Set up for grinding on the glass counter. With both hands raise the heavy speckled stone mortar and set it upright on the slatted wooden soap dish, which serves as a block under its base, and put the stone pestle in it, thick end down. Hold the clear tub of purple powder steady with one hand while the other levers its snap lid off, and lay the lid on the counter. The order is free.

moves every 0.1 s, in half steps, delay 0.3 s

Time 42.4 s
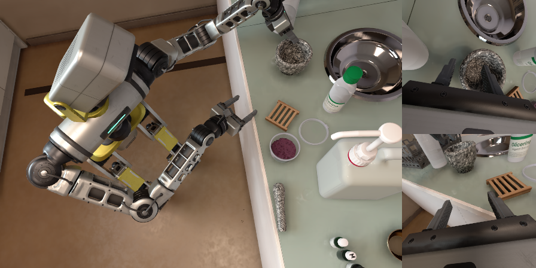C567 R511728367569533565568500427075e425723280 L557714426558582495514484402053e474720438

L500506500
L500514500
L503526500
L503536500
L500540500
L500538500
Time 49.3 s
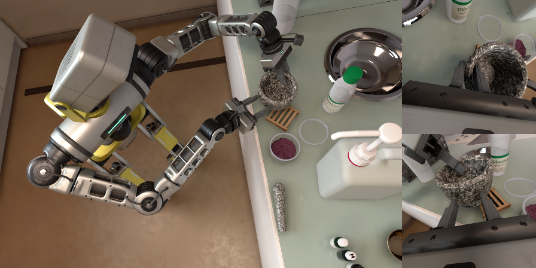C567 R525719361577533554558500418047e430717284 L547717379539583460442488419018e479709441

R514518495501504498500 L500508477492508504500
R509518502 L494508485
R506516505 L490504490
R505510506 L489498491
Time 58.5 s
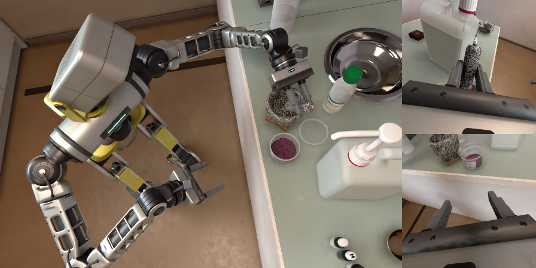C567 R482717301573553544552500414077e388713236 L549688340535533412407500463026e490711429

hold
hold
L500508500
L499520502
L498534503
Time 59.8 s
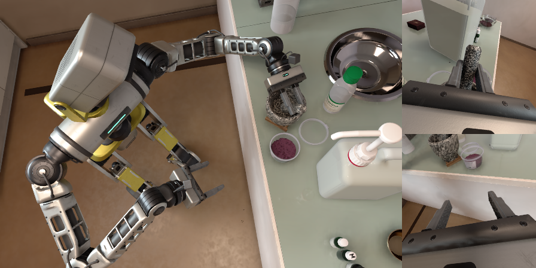C567 R482717301573553544552500414077e388713236 L548704344534533412407500464026e480723430

L500508497
hold
hold
L500500500
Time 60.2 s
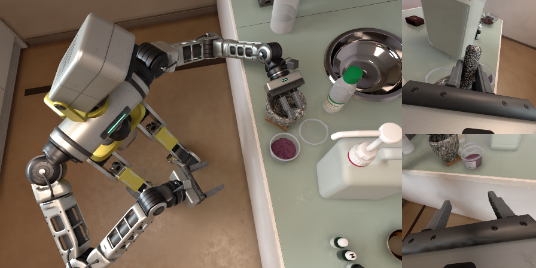C567 R482717301573553544552500414077e388713236 L548709344534533412407500464026e478725430

hold
hold
hold
L500500500
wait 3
L501498498500500500510
L501500498500500500503
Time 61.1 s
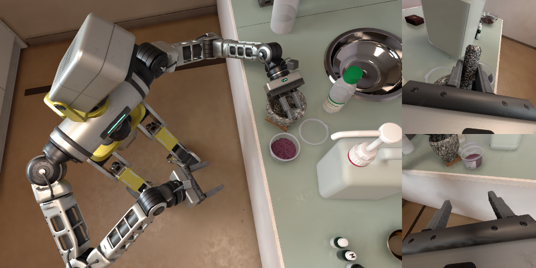C567 R482717301573553544552500414077e388713236 L548710344534533412407500464026e478725430

hold
hold
L500500500500500500515
hold
hold
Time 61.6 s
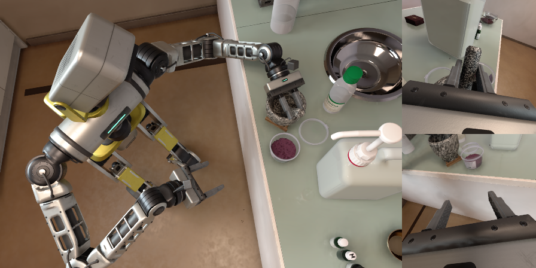C567 R482717301573553544552500414077e388713236 L549710344534533412407500464029e478725430

L498498503
L495492509498500499503
L493482520
L487472533500500500507
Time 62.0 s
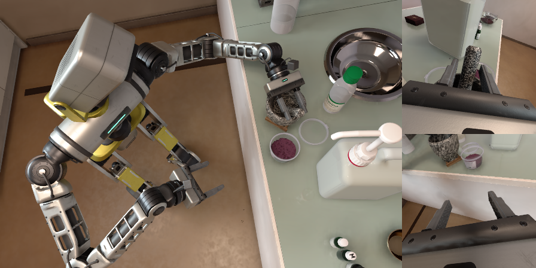C567 R482717301573553544552500414077e388713236 L549710344534533412407500464044e478725430

L483466545
L483466555500500500508
L484470561
L484474563500502500504
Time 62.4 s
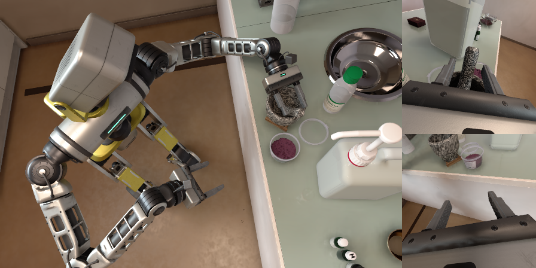C567 R482717301573553544552500414077e388713236 L547706348534532412407500464054e476725432

L487480553
L492488537
L496494522
hold
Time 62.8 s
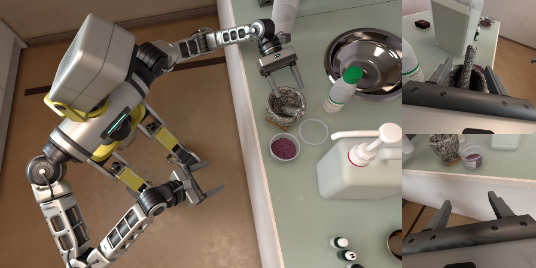C567 R482717301573553544552500414077e388713236 L543699362534532412407500464066e472725435

hold
hold
hold
hold
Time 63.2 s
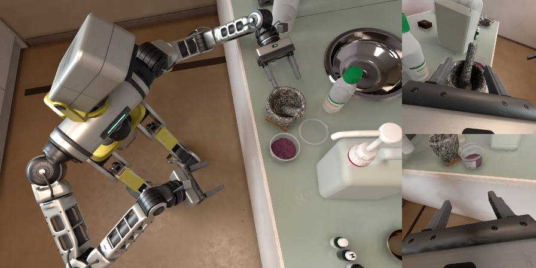C567 R482717301573553544552500414077e388713236 L542697367534532411407500464066e471725436

hold
hold
hold
hold
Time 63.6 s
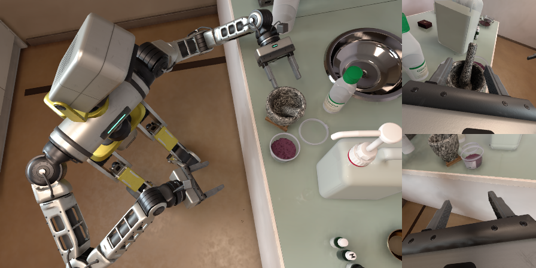C567 R482717301573553544552500414077e388713236 L542697367534532411407500464066e471725436

hold
hold
hold
hold
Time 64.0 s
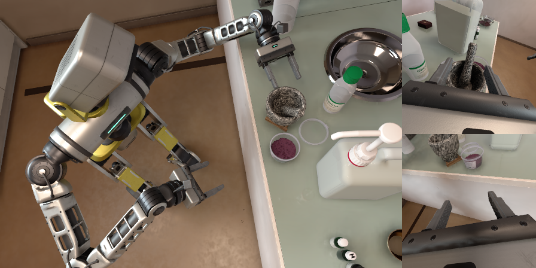C567 R482717301573553544552500414077e388713236 L542697367534532411407500464066e471725436

done
